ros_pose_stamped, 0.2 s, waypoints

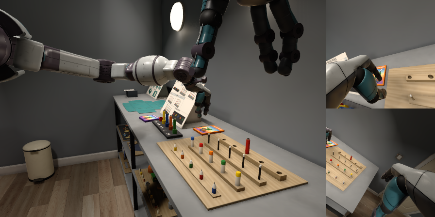R 546 -408 406, 0 0 -100, 100 0 0, 119, tips 21 -14 152, 30 130 154, 6 130 155. L 867 194 151, 4 2 -100, -89 -46 -4, 16, tips 22 -33 153, 23 -83 155, 9 -55 92. Base. Camera 323 -657 415, 36 90 -23, 93 -37 -2
right_pose: {position: {x: 0.5458, y: -0.4079, z: 0.4058}, orientation: {x: 0.708, y: 0.706, z: -0.001, w: 0.001}}
right_gripper: {position: 0.1190}
right_thumb: {thumb_x: 0.0213, thumb_y: -0.0135, thumb_z: 0.1519}
right_index: {index_x: 0.0300, index_y: 0.1296, index_z: 0.1536}
right_middle: {middle_x: 0.0057, middle_y: 0.1303, middle_z: 0.1545}
left_pose: {position: {x: 0.8668, y: 0.1945, z: 0.1510}, orientation: {x: -0.853, y: 0.522, z: -0.011, w: 0.017}}
left_gripper: {position: 0.0157}
left_thumb: {thumb_x: 0.0217, thumb_y: -0.0326, thumb_z: 0.1528}
left_index: {index_x: 0.0231, index_y: -0.0829, index_z: 0.1548}
left_middle: {middle_x: 0.0089, middle_y: -0.0546, middle_z: 0.0925}
base: {forward: 0.0000, left: 0.0000, turn_left: 0.000}

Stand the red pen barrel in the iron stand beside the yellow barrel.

right_pose: {position: {x: 0.5458, y: -0.4080, z: 0.4057}, orientation: {x: 0.708, y: 0.707, z: 0.001, w: 0.000}}
left_pose: {position: {x: 0.8816, y: 0.1382, z: 0.1510}, orientation: {x: -0.852, y: 0.524, z: -0.012, w: 0.017}}
left_gripper: {position: 0.0164}
left_thumb: {thumb_x: 0.0218, thumb_y: -0.0334, thumb_z: 0.1528}
left_index: {index_x: 0.0231, index_y: -0.0822, index_z: 0.1548}
left_middle: {middle_x: 0.0089, middle_y: -0.0552, middle_z: 0.0925}
base: {forward: 0.0001, left: 0.0002, turn_left: 0.000}
